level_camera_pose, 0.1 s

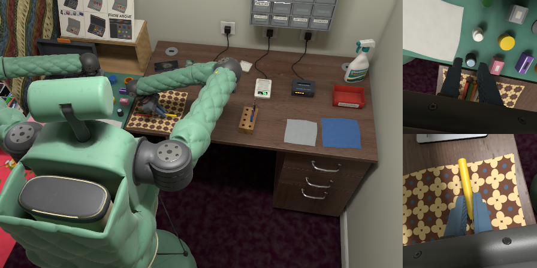R -263 1464 1199, 56 82 -10, -19 1 -98, 11. L -560 1339 1234, 0 100 0, 18 0 98, 23. Base. Camera 1673, -4 81 59, 100 5 0
R434866550556582490481501402011 L360835558500600500518500598023 B500500500

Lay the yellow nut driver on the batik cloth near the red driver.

R433868550557582490481501402000
